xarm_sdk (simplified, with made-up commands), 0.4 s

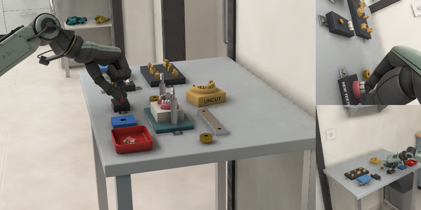R 664 159 48, 32 -40 -86, 90 41 15, 0, tips 19 46 148, 22 65 151, 8 53 82, -13 49 73. Camera 296 -1141 495, 32 88 -34, 93 -36 -4
arm.set_servo_cartesian([664.4, 159.4, 47.9, 170.3, 29.6, 109.9])
arm.set_gripper_position(0)
arm.move_thumb(19.5, 45.5, 148.1)
arm.move_index(22.0, 64.8, 150.7)
arm.move_middle(7.9, 52.8, 81.8)
arm.move_ring(-13.3, 48.8, 73.1)

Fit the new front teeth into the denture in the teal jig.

arm.set_servo_cartesian([664.3, 157.8, 60.7, 170.4, 29.6, 110.0])
arm.move_thumb(19.8, 49.4, 147.1)
arm.move_index(23.0, 58.9, 149.0)
arm.move_middle(7.9, 52.8, 77.7)
arm.move_ring(-13.3, 49.9, 69.2)
